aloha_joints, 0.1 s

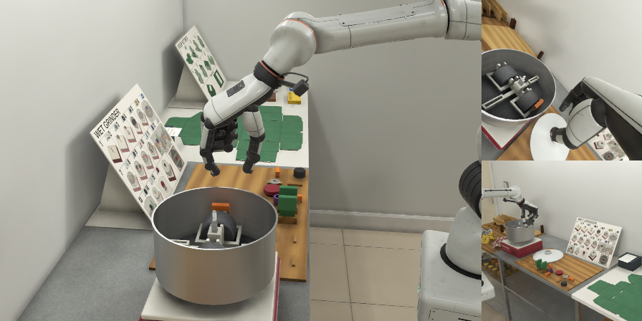R joints -19 0 99 -14 53 -22, 598 199 1051, 1 -9 -100, 90 43 -3, 27, tips 21 33 177, 22 100 178, 9 62 105, -14 58 93, -30 56 84. Torso joints 398. Base. Camera 266 1207 1541, 27 -87 -41, -95 -30 1
[-0.331, -0.006, 1.734, -0.253, 0.927, -0.381, 0.20, 0.021, 0.033, 0.177, 0.022, 0.100, 0.178, 0.009, 0.062, 0.105, -0.014, 0.058, 0.093, -0.030, 0.056, 0.084, 0.398, 0.000, 0.000, 0.000]

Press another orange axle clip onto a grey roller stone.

[-0.172, -0.001, 1.766, 0.015, 0.955, -0.806, 0.20, 0.021, 0.032, 0.177, 0.022, 0.101, 0.178, 0.008, 0.062, 0.106, -0.014, 0.057, 0.094, -0.030, 0.056, 0.084, 0.398, 0.000, 0.000, 0.000]
